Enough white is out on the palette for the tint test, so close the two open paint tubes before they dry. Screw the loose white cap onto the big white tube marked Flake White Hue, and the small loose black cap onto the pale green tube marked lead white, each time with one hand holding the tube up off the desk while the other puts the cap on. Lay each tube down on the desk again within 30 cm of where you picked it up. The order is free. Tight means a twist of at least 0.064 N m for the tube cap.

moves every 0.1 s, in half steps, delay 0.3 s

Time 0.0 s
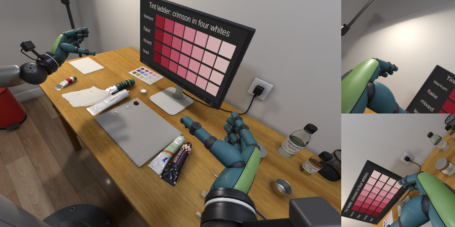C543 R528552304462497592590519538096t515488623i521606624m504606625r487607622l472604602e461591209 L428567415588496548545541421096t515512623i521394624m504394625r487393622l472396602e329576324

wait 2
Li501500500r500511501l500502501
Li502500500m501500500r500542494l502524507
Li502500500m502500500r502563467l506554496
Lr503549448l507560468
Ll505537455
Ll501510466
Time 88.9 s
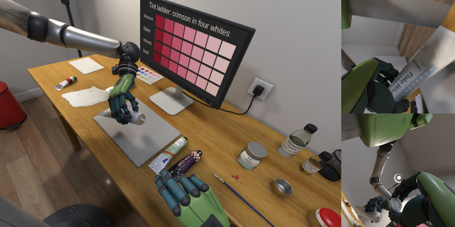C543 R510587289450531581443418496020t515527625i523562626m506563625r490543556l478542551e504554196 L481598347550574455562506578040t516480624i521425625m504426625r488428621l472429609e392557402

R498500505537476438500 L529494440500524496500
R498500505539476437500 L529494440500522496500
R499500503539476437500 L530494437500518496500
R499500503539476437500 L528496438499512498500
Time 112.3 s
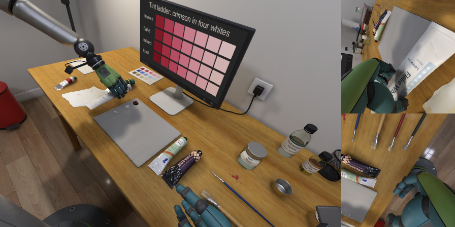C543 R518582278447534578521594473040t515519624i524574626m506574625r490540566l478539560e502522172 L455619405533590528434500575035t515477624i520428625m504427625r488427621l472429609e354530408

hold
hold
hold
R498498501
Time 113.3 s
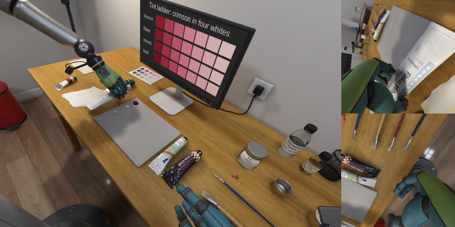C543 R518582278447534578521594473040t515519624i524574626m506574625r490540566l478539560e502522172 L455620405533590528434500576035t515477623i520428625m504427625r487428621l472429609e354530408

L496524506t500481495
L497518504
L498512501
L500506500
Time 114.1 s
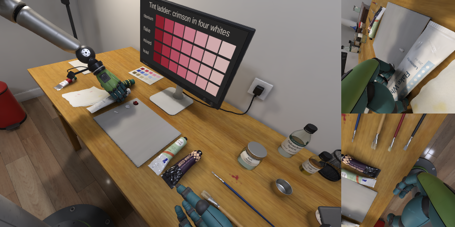C543 R518582278447534578521594473040t515519624i524574626m506574625r490540566l478539560e502522172 L454626407533590528435500576034t516477624i520429624m504427625r487428621l472429609e355535407

Lt500501500i500499500m500499500r500499500l500499500
L500502500t500501500i500498500m500498500r500498500l500498500
Lt499501500i500497500m500497500r500497500l500497500
L500502500t499502500i500496501m500497500r500497500l500496500
Lt499505500i501492501m500496500r500495500l500492500
Li501490501l500493500
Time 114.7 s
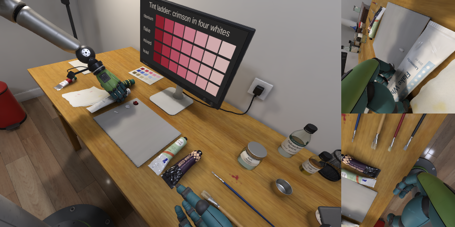C543 R518582278447534578521594473040t515519624i524574626m506574625r490540566l478539560e502522172 L454626407533590528434500576039t516481624i520428624m504425625r487426621l472427609e355535407

Li501490501l500495500
Li501491500m500499500
L500500500
L497494499i502495500
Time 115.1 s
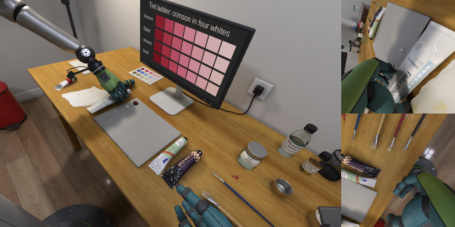C543 R518582278447534578521594473040t515519624i524574626m506574625r490540566l478539560e502522172 L454626407533590528434501575048t515485624i520422625m504421625r487421621l472419609e355535407

L497482499i501498500
L497470499i500505500
L496456495i499506500
L492442493
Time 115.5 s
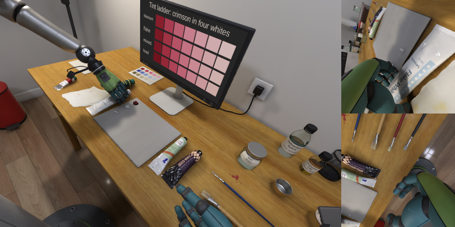C543 R518582278447534578521594473040t515519624i524574626m506574625r490540566l478539560e502522172 L454625407533590528434500575053t515486624i521415625m504421625r487421621l472418609e355534407

L484428490
L479420488i500501500
L478426486
L481442487
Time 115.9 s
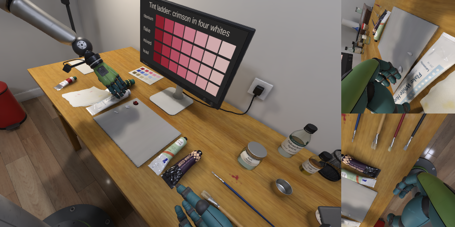C543 R518582278447534578521594473040t515519624i524574626m506574625r490540566l478539560e502522172 L452616406533590528434500576051t515486624i521420625m504420625r487421621l472418609e352526408

L485468492
L494486496
hold
hold
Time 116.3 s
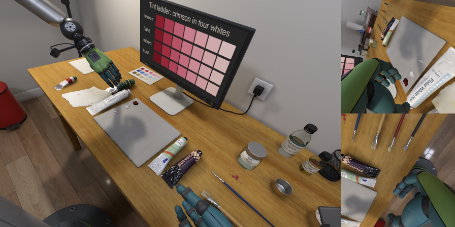C543 R518582278447534578521594473040t515519624i524574626m506574625r490540566l478539560e502522172 L447600402533590528435500576050t515486624i521420625m504420625r487421621l472418609e348507408

hold
hold
hold
hold
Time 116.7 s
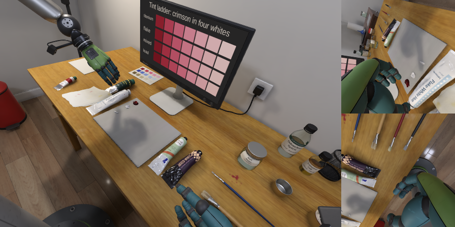C543 R518582278447534578521594473040t515519624i524574626m506574625r490540566l478539560e502522172 L447599402533590528435500576050t515486624i521420625m504420625r487421621l472418609e348507408

hold
hold
hold
hold
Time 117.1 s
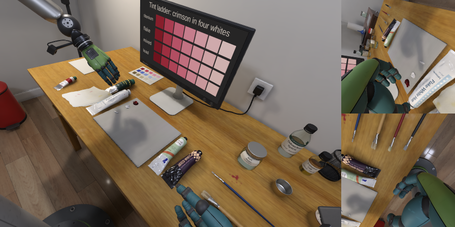C543 R518582278447534578521594473040t515519624i524574626m506574625r490540566l478539560e502522172 L447599402533590528435500576050t515486624i521420625m504420625r487421621l472418609e348507408

hold
hold
hold
hold
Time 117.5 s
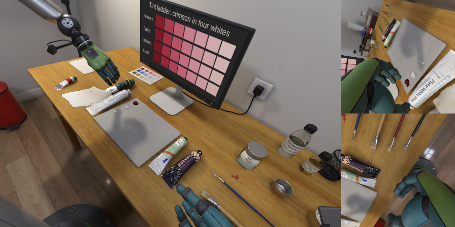C543 R518582278447534578521594473040t515519624i524574626m506574625r490540566l478539560e502522172 L447599402533590528435500576050t515486624i521420625m504420625r487421621l472418609e348507408

done
